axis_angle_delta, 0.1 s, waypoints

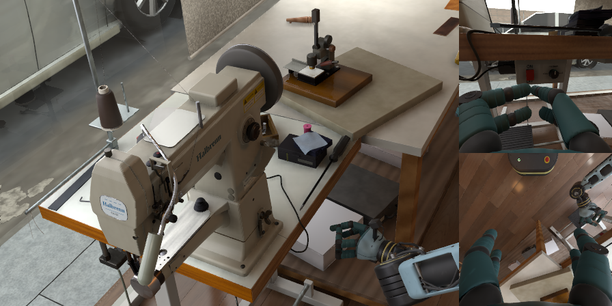R 513 20 1002, 0 0 -100, 0 100 0, 112, tips 19 -66 131, 19 66 131, -19 66 131, -19 -66 131. L 588 361 675, 80 60 0, 60 -80 0, 0, tips 1 0 132, 19 -13 106, -19 -13 105, -19 13 105. Camera -499 794 1782, 80 -14 -58, -24 -97 -10

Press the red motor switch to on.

right position: 0.0 0.1 0.0; rotation: 0.64 -0.76 0.12 0.1
left position: 4.2 4.3 -0.1; thumb: 0.0 0.1 0.0; index: 0.0 0.0 0.1; middle: 0.0 0.0 0.1; ring: 0.0 0.0 0.1
